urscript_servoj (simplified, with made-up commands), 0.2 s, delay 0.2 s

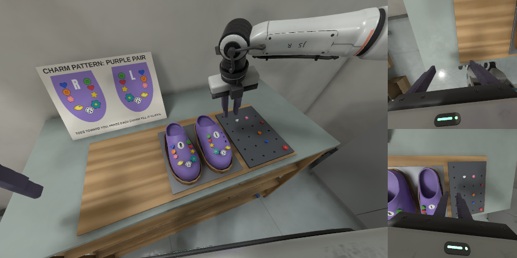R joints 108 32 -108 96 -90 86 61, 517 -190 978, 17 -20 -97, 0 -98 20, 25. L joints 107 94 -85 135 -75 106 -124, 271 368 1022, 0 0 -100, 22 -98 0, 110. Torso joints 369. Base. Head -7 49. Camera 147 -9 1334, 65 -8 -76, -12 -99 0
right: servoj([1.8855, 0.5538, -1.8823, 1.6786, -1.5652, 1.5021, 1.0717])
right: rq_move(204)
left: servoj([1.8660, 1.6379, -1.4909, 2.3591, -1.3129, 1.8448, -2.1615])
left: rq_move(36)
set_torso([0.369])
set_base([0.000, 0.000, 0.0000])
set_head([-0.1216, 0.8588])

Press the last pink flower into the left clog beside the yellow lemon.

right: servoj([1.7759, 0.6497, -1.8784, 1.4206, -1.5306, 1.4229, 0.8856])
left: servoj([1.8658, 1.6368, -1.4915, 2.3589, -1.3136, 1.8452, -2.1608])
set_base([0.000, 0.000, -0.0002])
set_head([-0.1226, 0.8588])
